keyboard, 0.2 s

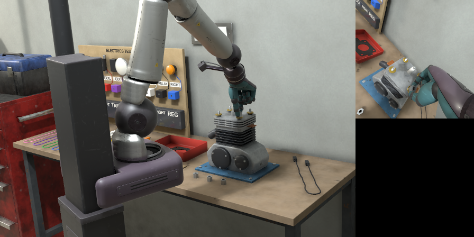R 173 432 1620, -1 100 -1, 44 1 90, 4, tips 15 33 124, 16 60 125, 6 44 65, -10 41 58, -21 40 52. Base. Camera 1451, -2 26 97, 100 7 0

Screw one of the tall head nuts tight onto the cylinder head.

> s1 e9 x4 middle 0 1 -1 ring -1 1 -1
